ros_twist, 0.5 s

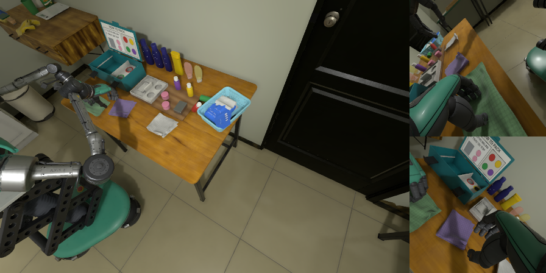R 521 -124 853, 1 0 -100, 97 22 1, 36, tips 15 21 124, 21 72 125, 4 73 125, -13 72 122, -27 75 109. L 521 128 730, -1 1 -100, -1 100 1, 38, tips 15 -20 124, 21 -73 125, 4 -73 126, -13 -74 121, -27 -76 109. Base. Camera 230 -888 1528, 42 30 -86, 48 -87 -7

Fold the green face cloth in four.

right_twist: {linear: {x: 0.000, y: 0.000, z: 0.000}, angular: {x: 0.00, y: 0.00, z: 0.00}}
right_gripper: {position: 0.037}
right_thumb: {thumb_x: 0.000, thumb_y: 0.000, thumb_z: 0.000}
right_index: {index_x: 0.000, index_y: 0.000, index_z: 0.000}
right_middle: {middle_x: 0.000, middle_y: 0.000, middle_z: 0.000}
right_ring: {ring_x: 0.000, ring_y: 0.000, ring_z: 0.000}
right_little: {little_x: 0.000, little_y: 0.000, little_z: 0.000}
left_twist: {linear: {x: 0.000, y: -0.001, z: -0.010}, angular: {x: 0.00, y: 0.00, z: 0.00}}
left_gripper: {position: 0.039}
left_thumb: {thumb_x: 0.000, thumb_y: 0.000, thumb_z: 0.000}
left_index: {index_x: 0.000, index_y: 0.000, index_z: 0.000}
left_middle: {middle_x: -0.001, middle_y: -0.004, middle_z: -0.001}
left_ring: {ring_x: 0.000, ring_y: 0.000, ring_z: 0.000}
left_little: {little_x: 0.000, little_y: 0.000, little_z: 0.000}
cmd_vel: {linear: {x: 0.000, y: 0.000}, angular: {z: 0.000}}
